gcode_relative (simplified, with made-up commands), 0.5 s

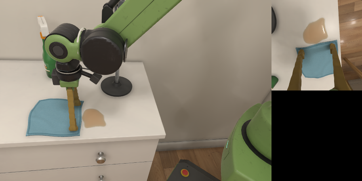R 604 340 13, 0 0 -100, -70 71 0, 96. Camera 221 599 491, 41 -66 -63, -80 -60 10

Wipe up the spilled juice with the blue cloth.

G91 G1 X-21.2 Y-16.7 Z1.0
